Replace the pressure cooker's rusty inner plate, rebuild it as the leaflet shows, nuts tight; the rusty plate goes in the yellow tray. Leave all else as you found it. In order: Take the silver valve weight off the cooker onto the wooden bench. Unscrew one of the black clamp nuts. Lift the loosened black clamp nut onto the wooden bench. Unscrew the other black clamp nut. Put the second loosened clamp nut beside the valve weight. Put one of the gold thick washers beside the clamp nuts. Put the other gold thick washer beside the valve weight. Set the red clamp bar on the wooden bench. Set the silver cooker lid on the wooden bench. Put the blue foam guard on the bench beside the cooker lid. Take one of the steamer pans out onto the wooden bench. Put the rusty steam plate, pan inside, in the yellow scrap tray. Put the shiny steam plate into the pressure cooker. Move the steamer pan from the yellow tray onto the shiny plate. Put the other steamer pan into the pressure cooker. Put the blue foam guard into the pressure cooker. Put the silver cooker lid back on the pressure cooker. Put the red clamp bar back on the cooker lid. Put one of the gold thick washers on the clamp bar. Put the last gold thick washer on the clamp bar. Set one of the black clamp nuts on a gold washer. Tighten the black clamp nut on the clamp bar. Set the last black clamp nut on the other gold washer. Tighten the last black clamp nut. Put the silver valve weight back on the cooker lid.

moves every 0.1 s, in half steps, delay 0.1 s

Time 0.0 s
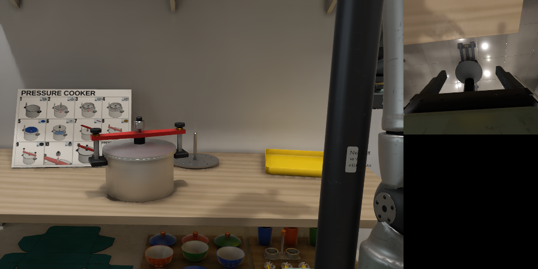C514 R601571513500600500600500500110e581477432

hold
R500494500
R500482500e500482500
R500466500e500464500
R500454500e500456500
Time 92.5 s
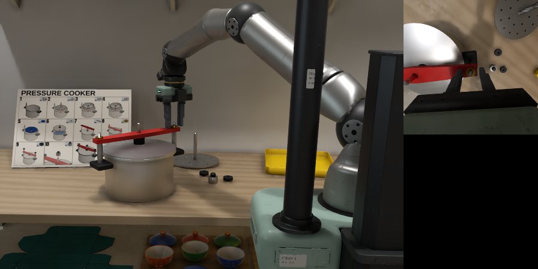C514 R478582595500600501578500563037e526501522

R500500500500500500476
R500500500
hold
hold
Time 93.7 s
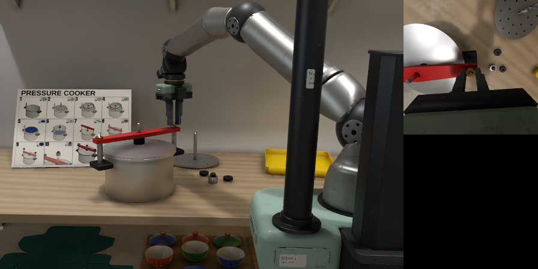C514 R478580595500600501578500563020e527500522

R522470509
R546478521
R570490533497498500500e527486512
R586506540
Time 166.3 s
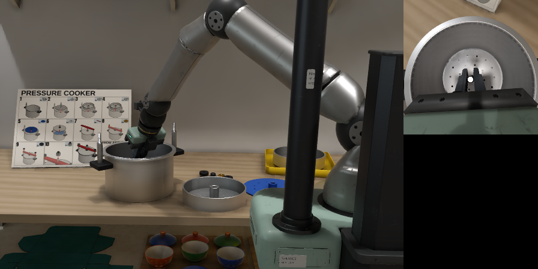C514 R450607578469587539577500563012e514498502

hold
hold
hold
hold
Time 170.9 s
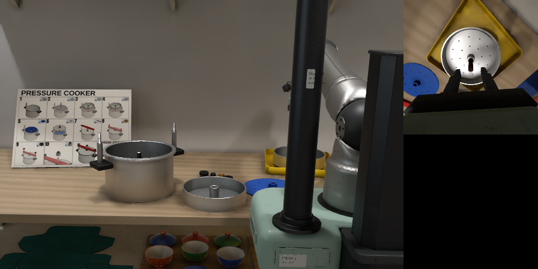C514 R591596643500600500577500564044e580522555

R500544500
R499570501499500499500
R500582503
R501576501
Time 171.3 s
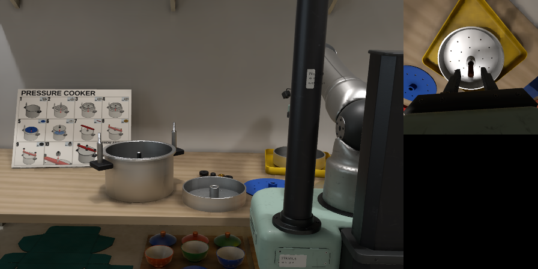C514 R591605644500600500577500564044e580526556

R501558499
R499538499
R499518501
R500506500
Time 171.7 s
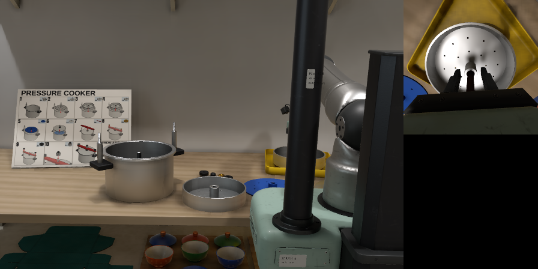C514 R591618644500600500577500564044e580533558

R500500500
hold
R500500500500500500460
R500500500500500500460
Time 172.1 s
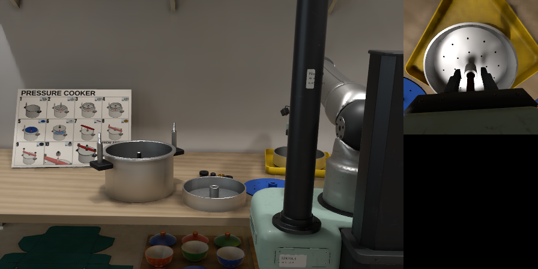C514 R591619644500600500577500564044e580534558

R500500500500500500473
hold
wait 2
R500472500
R500444500
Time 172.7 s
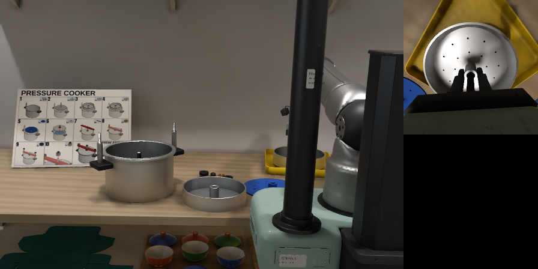C514 R591619644500600500577500563027e580534558

R500422500
R500414500
R500410500
R500414500
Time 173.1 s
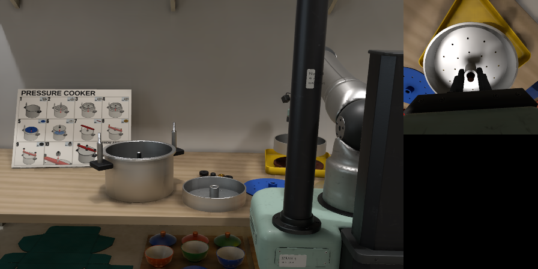C514 R591604644500600500577500564027e580526556

R499430499
R493446496
R470454485e473462485
R445458474
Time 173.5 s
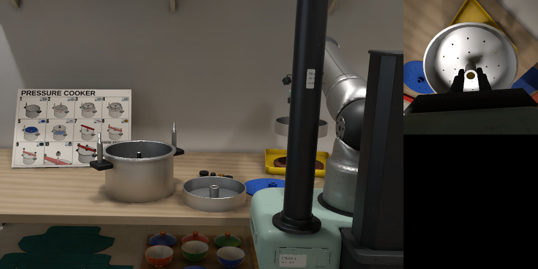C514 R590588643500600500577500563027e581520554

R425456463
R418458459
R412458456
R411460455
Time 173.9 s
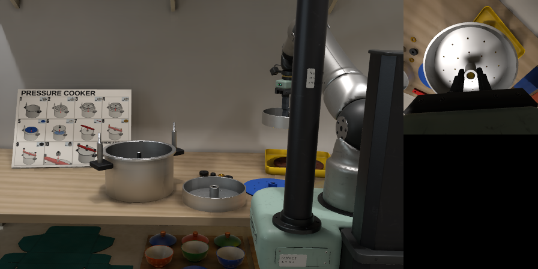C514 R575579636500600500577500563027e570506547

R411460455
R408462455
R408464455
R411466455
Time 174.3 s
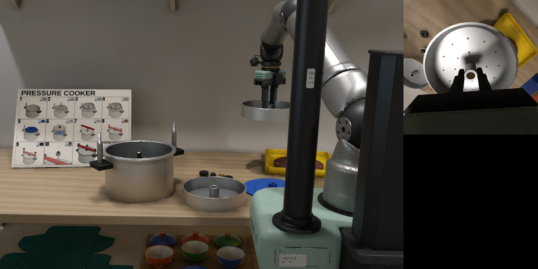C514 R555571626500600500577500563027e560495537

R411468455
R408470455e458480460
R406470454
R406472454
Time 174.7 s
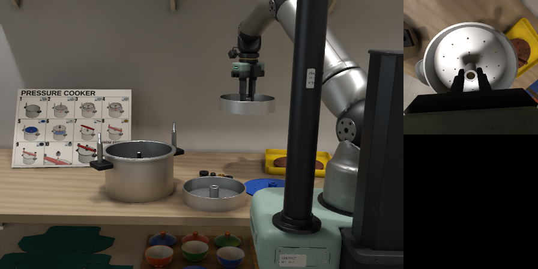C514 R535564616500600500577500563027e551489529

R408474455
R405476455
R404478454
R406480454
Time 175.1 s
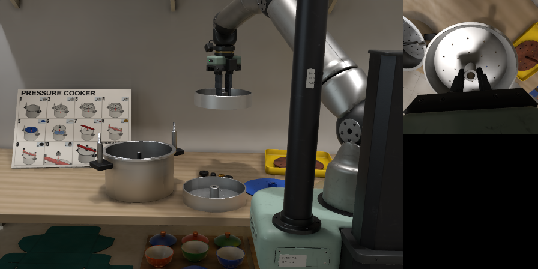C514 R515558606500600500577500563027e544486521

R406484454
R406488454
R405492452
R405496452
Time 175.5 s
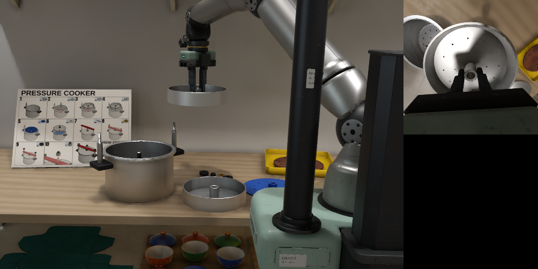C514 R494555595500600500577500563027e536487516

R405504452
R405512452e453528483
R408524455e451534485
R412536456e454538490
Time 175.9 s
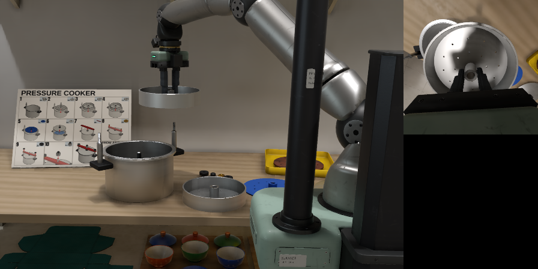C514 R473556585500600500577500563027e527492513

R422556463
R437572468
R460588479
R480596489
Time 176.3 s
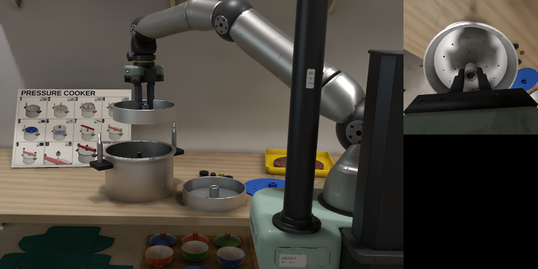C514 R455568576501600500577500563027e517501511

R491584497
R499562499
R501532499
R500510500
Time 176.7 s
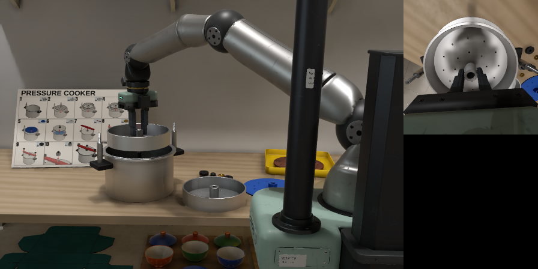C514 R452586575500600500577500563027e514506512

hold
hold
R503512500
R503528500
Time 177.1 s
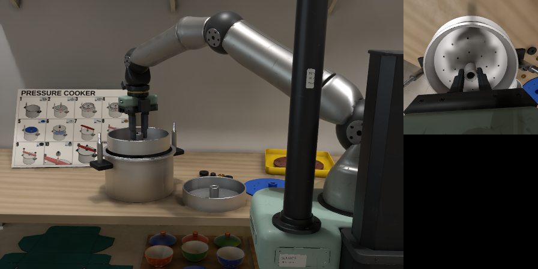C514 R452587575500600500577500563027e514507512

R501534501
R500530500
R500534500
R500542500
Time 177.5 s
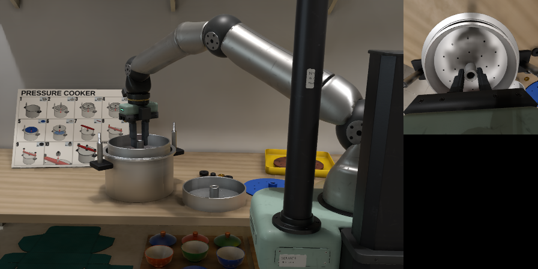C514 R453594575500600500577500563027e513509513

R500558500
R500570500
R500572500e484536502
R500564500
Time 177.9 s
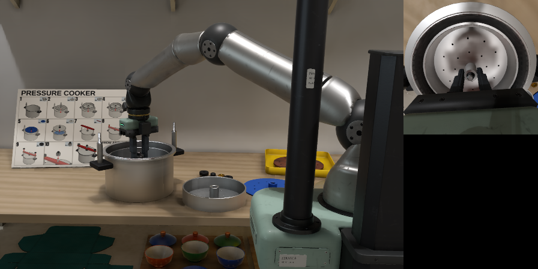C514 R453607575500600500577500563027e511515514

R501544499
R501526499
R500512500
hold
